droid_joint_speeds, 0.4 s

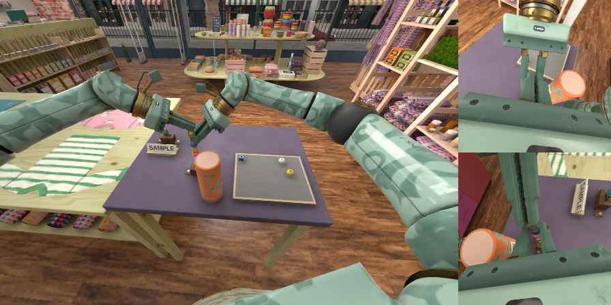R joints 86 24 -81 72 -83 77 -79, 533 -5 1149, -9 71 -69, 99 13 0, 19. L joints 91 30 -84 80 -69 65 -72, 532 5 1197, -2 -82 -57, -100 2 0, 4. Torso joints 431. Base. Camera 117 -19 1471, 70 -16 -70, -23 -97 0

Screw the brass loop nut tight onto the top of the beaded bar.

[0.00, 0.00, 0.00, 0.00, 0.00, 0.00, 0.00, 0.87, 0.02, -0.27, -0.01, -0.57, 0.09, 0.72, -0.90, 1.00, 0.000, 0.000, 0.000, 0.000]
